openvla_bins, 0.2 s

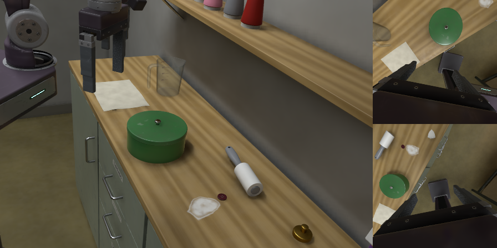R -175 -104 790, -11 85 51, -32 45 -83, 110. L -222 -264 1155, -11 86 51, -32 45 -83, 110. Camera 718, 11 -86 -51

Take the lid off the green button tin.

128 128 128 128 128 128 255 128 128 128 128 128 128 255
